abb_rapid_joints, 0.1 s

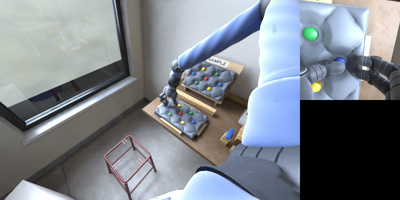R joints -60 131 23 110 -38 0 120, 691 -451 46, 12 4 -99, 93 36 12, 20, tips 0 -22 156, 15 21 160, -15 22 161. Torso joints 748. Base. Head -25 44. Camera 128 -42 766, 65 -30 -70, -42 -91 0
MoveAbsJ [-60.4,130.5,23.3,110.2,-37.6,0.4,120.2], vmax, fine, tool0;
g_MoveTo 20.5;
Set_thumb [0.0,-21.6,156.1];
Set_index [15.2,21.2,160.5];
Set_middle [-15.2,21.5,160.6];
Set_torso [747.6];
Set_base [0.0,0.0,0.0];
Set_head [-24.9,44.4];

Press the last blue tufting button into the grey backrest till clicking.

MoveAbsJ [-59.8,130.5,23.2,110.4,-38.0,0.8,120.4], vmax, fine, tool0;
g_MoveTo 36.2;
Set_thumb [0.0,-34.6,161.1];
Set_index [15.2,30.2,160.0];
Set_middle [-15.2,30.5,160.1];
Set_base [0.2,0.0,0.0];
